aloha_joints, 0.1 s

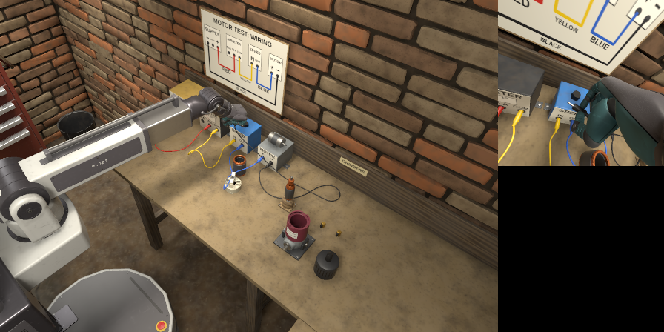R joints 7 89 134 4 -51 11, 780 -56 1002, 5 17 -98, 96 -27 0, 0, tips 18 37 104, 19 58 104, 7 33 75, -8 30 67, -17 31 60. Torso joints 704. Base. Camera 10 -843 1957, 50 46 -74, 68 -73 1
[0.123, 1.557, 0.134, 0.064, -0.893, 0.183, 0.00, 0.018, 0.037, 0.104, 0.019, 0.058, 0.104, 0.007, 0.033, 0.075, -0.008, 0.030, 0.067, -0.017, 0.031, 0.060, 0.704, 0.000, 0.000, 0.000]

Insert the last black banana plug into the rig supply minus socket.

[0.123, 1.558, 0.134, 0.065, -0.893, 0.183, 0.00, 0.018, 0.039, 0.102, 0.020, 0.054, 0.102, 0.007, 0.033, 0.074, -0.008, 0.030, 0.066, -0.016, 0.031, 0.061, 0.704, -0.002, 0.048, 0.000]
